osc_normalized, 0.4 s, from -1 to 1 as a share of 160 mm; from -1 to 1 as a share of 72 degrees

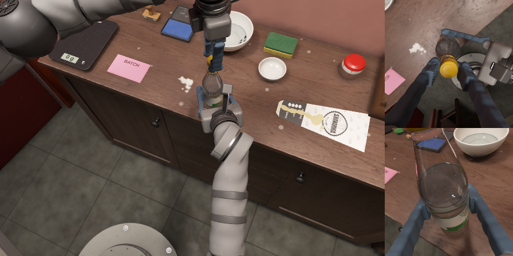R 666 -12 84, 58 67 -47, 75 -66 0, 51. L 661 -21 244, 1 0 -100, -61 -79 0, 30. Camera 303 -296 830, 29 31 -90, 62 -78 -7

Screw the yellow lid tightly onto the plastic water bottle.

[0.000, 0.000, 0.000, 0.000, 0.000, 0.000, 0.24, -0.004, 0.004, -0.097, 0.000, 0.000, 0.000, 0.62]
